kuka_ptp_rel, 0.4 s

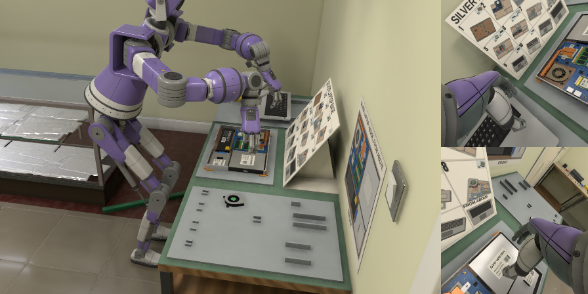R joints 111 56 -89 99 66 -98 120, 521 -305 911, -6 24 -97, 21 -95 -25, 63, tips 15 8 124, 23 86 126, 6 86 125, -10 40 66. L joints 101 33 -75 97 61 -81 41, 543 67 911, -23 10 -97, -90 35 25, 59, tips 15 -10 124, 23 -84 125, 6 -84 125, -10 -40 66. Torso joints 408. Base. Camera 607 -1606 1654, -13 85 -51, 99 17 2

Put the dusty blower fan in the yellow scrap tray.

R: PTP_REL {A1 -1.85, A2 11.10, A3 -1.14, A4 -0.33, A5 -9.34, A6 6.84, A7 -12.85}
R: GRIP(62.9)
L: PTP_REL {A1 -1.41, A2 -7.39, A3 -1.06, A4 -6.85, A5 9.51, A6 13.03, A7 -34.30}
L: GRIP(59.6)
SET_torso({t1 0.9})
